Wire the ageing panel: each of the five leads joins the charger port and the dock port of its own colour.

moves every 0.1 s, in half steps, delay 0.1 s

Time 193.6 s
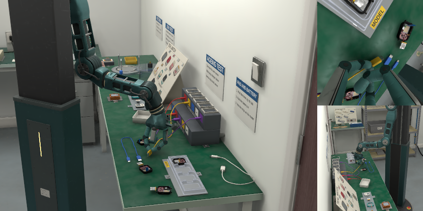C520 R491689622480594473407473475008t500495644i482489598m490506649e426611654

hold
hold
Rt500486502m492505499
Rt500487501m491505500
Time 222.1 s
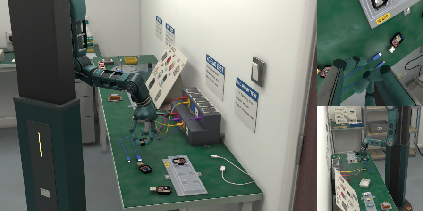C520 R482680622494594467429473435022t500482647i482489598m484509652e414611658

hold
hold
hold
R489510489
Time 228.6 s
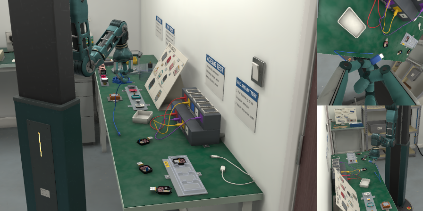C520 R459640706516591461505459409006t500493646i482489598m494503647e419611663

R533522565517466507500
R561538543515466506500
R580550525514468504500
R584562512514470502500
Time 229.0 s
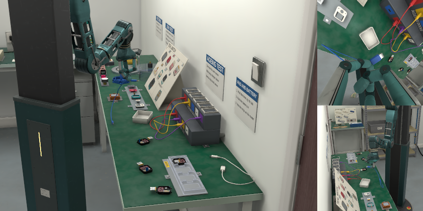C520 R465645721520595475531470410006t500493646i482489598m494503647e424610670

R581570505514472502500
R575578499512474501500
R569580496511476499500
R560580491509478498500
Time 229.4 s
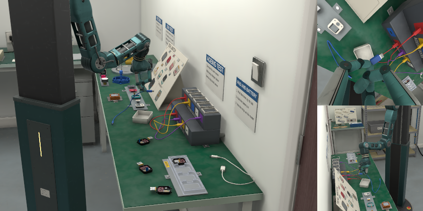C520 R482660723522597488549479416006t500493646i482489598m494503647e430609671

R552574491508482500500
R542562490506488500500
R534550490504492499500
R523536492502494499500
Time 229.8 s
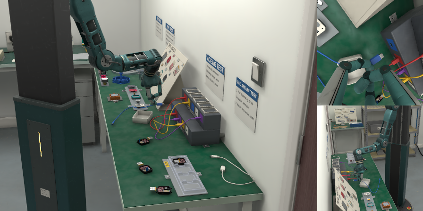C520 R494675721523597496560483422006t500493646i482489598m494503647e437607673

R518524494
R516514500
R515504504502500501500
R510500503
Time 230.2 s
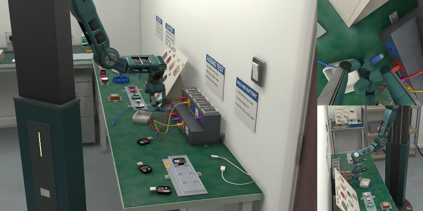C520 R499682720523597498562484423006t500493646i482489598m494503647e442605674

hold
hold
R500498500
hold
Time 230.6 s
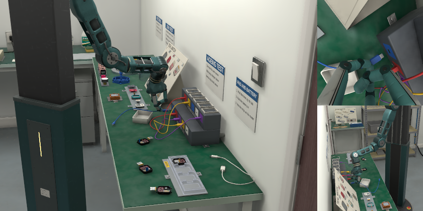C520 R500682720523597499562485423006t500493646i482489598m494503647e443605675

hold
hold
hold
hold
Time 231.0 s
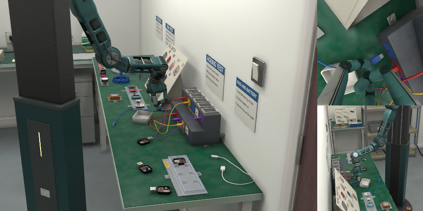C520 R500681721523597499562485423006t500493646i482489598m494503647e443605675

R500500500
hold
hold
hold
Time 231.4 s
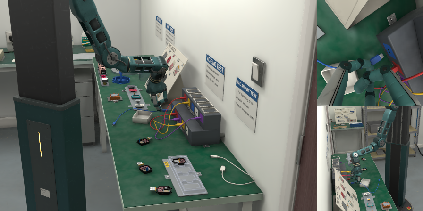C520 R500681720523597499562485423006t500493646i482489598m494503647e443605675

hold
hold
hold
hold
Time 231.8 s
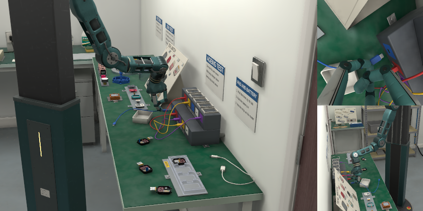C520 R500681721523597499562485423006t500493646i482489598m494503647e443605675

R512498501498498499500
R524496504498496499500
R522496504498496499500
R512498503
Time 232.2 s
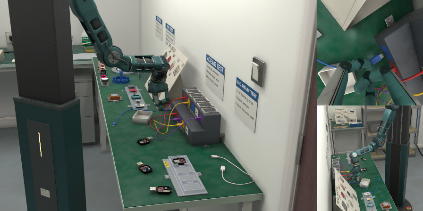C520 R502681721523597498563484424006t500493646i482489598m494503647e446603676

R506500502
R504500501
R504500501
R508500502
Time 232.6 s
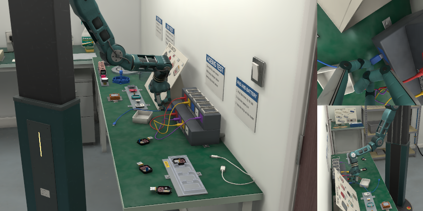C520 R504681721523597498564483425006t500493646i482489598m494503647e448602677

R510500503
R510498503
hold
hold
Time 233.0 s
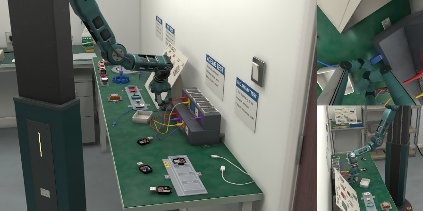C520 R505681721523597498564484425006t500493646i482489598m494503647e449602677

hold
R510498503
R514498502
R518496503
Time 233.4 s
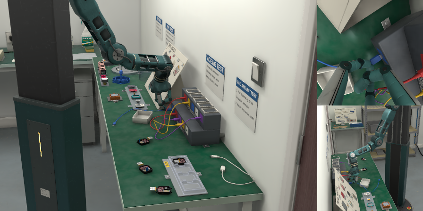C520 R505681721522597498564484425007t500493646i482489598m494503647e449602678

R519496505
R521496506
R523494506
R525494507
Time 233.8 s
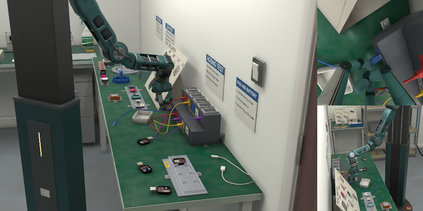C520 R506681721522598498564484425007t500493646i482489598m494503647e451601678

R525496507
R526496505
R528494505
R530492506t500502500
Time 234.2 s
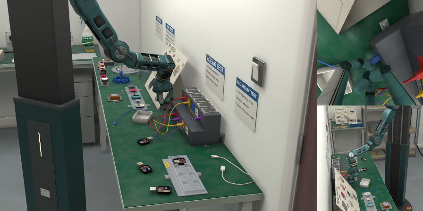C520 R507681722521598497564484425007t500493647i482489598m494503647e453600679

Rt500505498
Rt500508495
Rt500510493
R528494505t500511493
R524496504t500512492
R518496503
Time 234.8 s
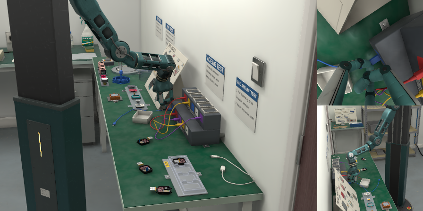C520 R507681722521598497564484425007t500492647i482489598m494503647e453599679

R512498503
R508498502
R504498501
R502500499
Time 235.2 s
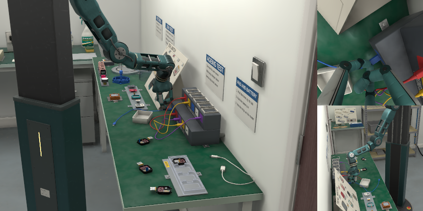C520 R507681722522597498564484425007t500493647i482489598m494503647e451600678

R502500499
hold
hold
Rt500487501m489506503
Rm487508505
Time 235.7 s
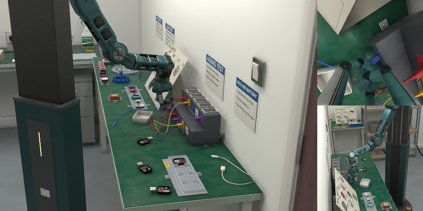C520 R507681722523597498564484425007t500493646i482489598m494503647e450601678

Rt500487501m486508506
Rt500491500m489507505
Rt500499500m498501502
Rt500502499m502499500
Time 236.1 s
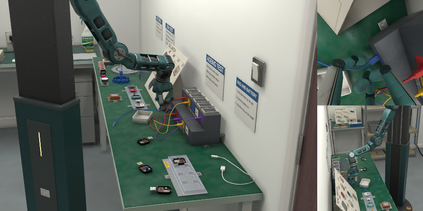C520 R507681721523597498563483425027t500478647i482489598m480511653e451601678

Rt500504500m504497500
hold
Rm502499500
hold
hold
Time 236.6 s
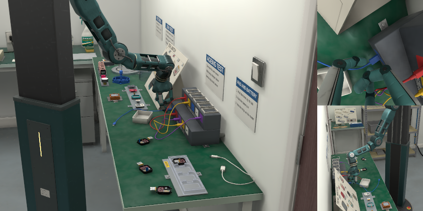C520 R507681722523597498564483425022t500482647i482489598m484509653e450601678

E508500
E531500
E565500
E597500
E617500
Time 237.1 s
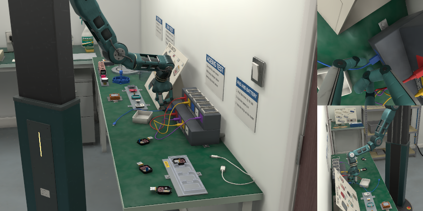C520 R507681722523597498564483425022t500482647i482489598m484509653e450601678

E621500
E607500
E576500
hold
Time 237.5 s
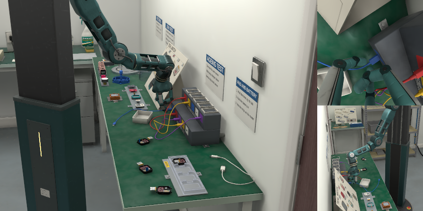C520 R507681722523597498564483425022t500482647i482489598m484509653e450601678

hold
hold
hold
hold
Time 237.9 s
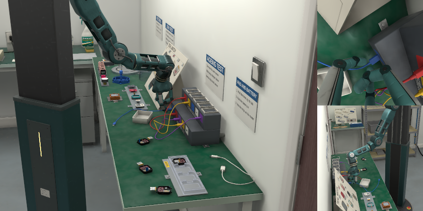C520 R507681722523597498564483425022t500482647i482489598m484509653e450601678

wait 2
R496496500
R492490498500502500500
R489486497
R486484497500502500500
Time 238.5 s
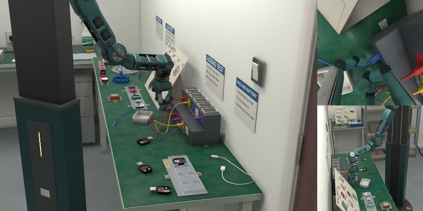C520 R506679721523597498563483424022t500482647i482489598m484509653e449602677

R481482496
R477478493
R470474493501492497500
R464472492500482496500
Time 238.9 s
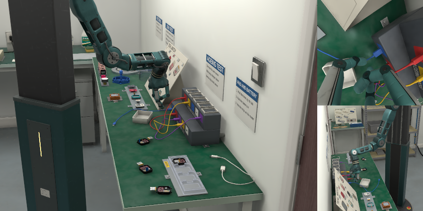C520 R501675720523597498563483424022t500482647i482489598m484509653e444604675

R461474491500474493500
R461478494499468491500
R461482494499464491500
R464484495499464491500
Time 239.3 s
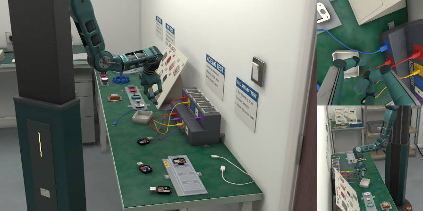C520 R493669719529596504576479439022t500482647i482489598m484509653e435608671

R468488494501464490500
R468490494500464488500
R468492494498462489500
R471494495499462491500
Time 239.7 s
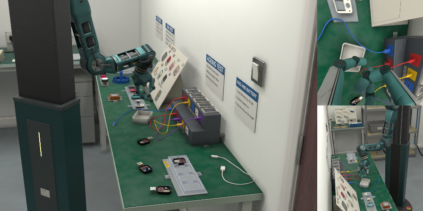C520 R486667718535593512588472462022t500482647i482489598m484509653e428610667

R473496495501464490500
R472498494501464490500
R472500494499464491500
R475500494499464491500
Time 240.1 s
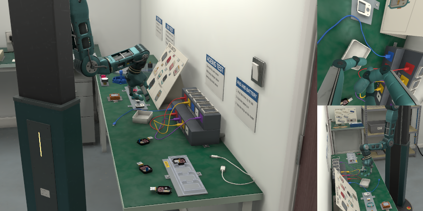C520 R480666717537590523593466487022t500482647i482489598m484509653e423611663

R475502494499462491500
R478504495499462491500
R478506495499464491500
R480506494499464491500
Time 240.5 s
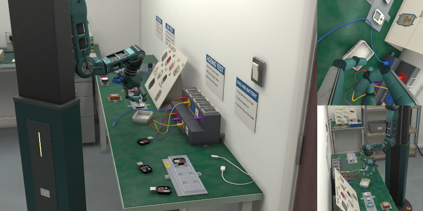C520 R475666716535588532590459513022t500482647i482489598m484509653e419611660

R480508494500462493500
R480508494500462493500
R481508493497462492500
R482508495497462492500
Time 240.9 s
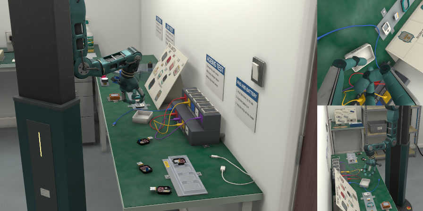C520 R470668715530586541580454538022t500482647i482489598m484509653e415611658

R483508496499462494500
R484506493499464494500
R484506493499464494500
R484506493499462494500
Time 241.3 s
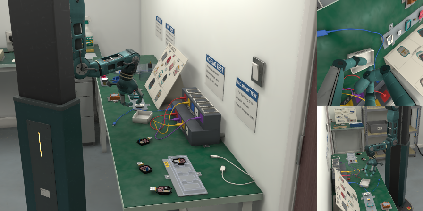C520 R466669714521585548564451559022t500482647i482489598m484509653e413611656

R486508492497462495500
R487506494497462495500
R487504494497462495500
R487504494495462496500
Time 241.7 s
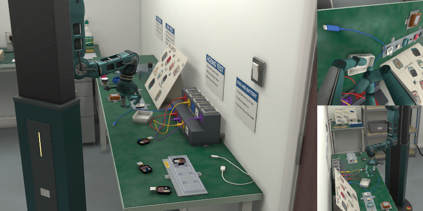C520 R463671712510585551543450575022t500482647i482489598m484509653e413611656

R489504493495464496500
R489504493495464496500
R489504493495462496500
R490504495495462496500
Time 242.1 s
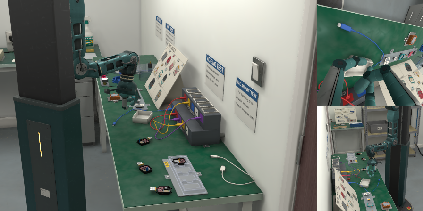C520 R460672711499587549518452586022t500482647i482489598m484509653e413611656

R490504495496462498500
R489504493496462498500
R489504493495462496500
R490502495495464496500
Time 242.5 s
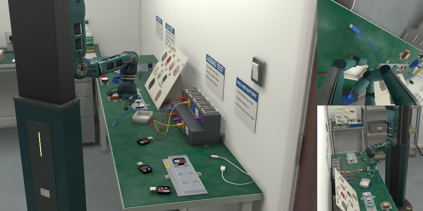C520 R457673709487589544492454589022t500482647i482489598m484509653e413611656

R491502494496466498500
R491502494496468498500
R493502497496472498500
R496502498496478498500
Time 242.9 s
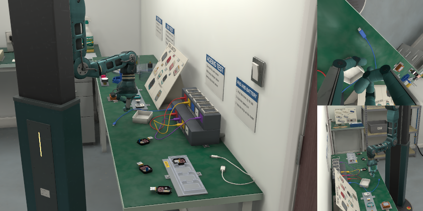C520 R455673708479590537469458585022t500482647i482489598m484509653e414611656

hold
R499500498500498500500
hold
hold
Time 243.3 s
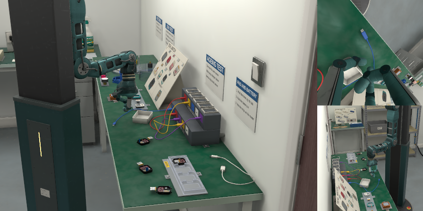C520 R455673707477591535462459583022t500482647i482489598m484509653e414611656

R497500499499490498500
R496502498497480499500
R495502496497474499500
R495502496496472498500
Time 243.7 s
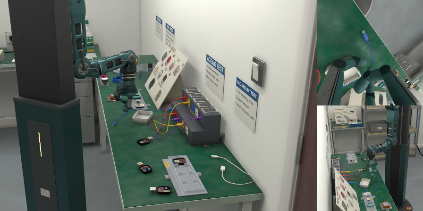C520 R454674707474591531454460579022t500482647i482489598m484509653e414611656

R492504495496472498500
R493504497496474498500
R495502496496474498500
R495502496496474498500
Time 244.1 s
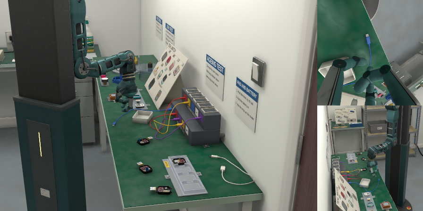C520 R452674706470593523438463569022t500482647i482489598m484509653e414611656

R495502496496476498500
R495504496497476499500
R495504496497476499500
R496502498497478499500
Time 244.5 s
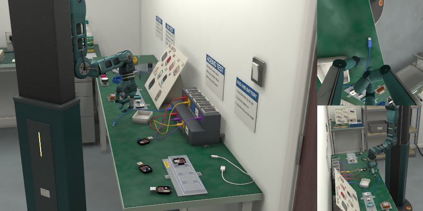C520 R451675704467593514426465557022t500482647i482489598m484509653e414611656

R496502498496478498500
R496502498496478498500
R496504498497480499500
R496504498499482498500
